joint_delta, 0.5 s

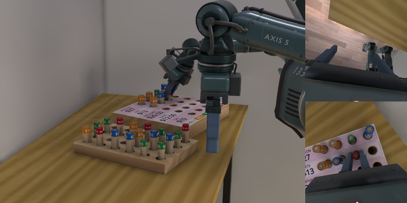R joints 113 80 -117 97 70 -67 -128, 499 -523 71, 41 -26 -87, -51 -86 1, 21. L joints 10 117 11 104 122 -102 18, 328 432 264, 0 0 -100, 0 -100 0, 110. Torso joints 259. Base. Camera 328 1312 583, 12 -95 -28, -99 -13 0

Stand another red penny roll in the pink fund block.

R512501514500508476488509 L500500500500500500500500 B500500500
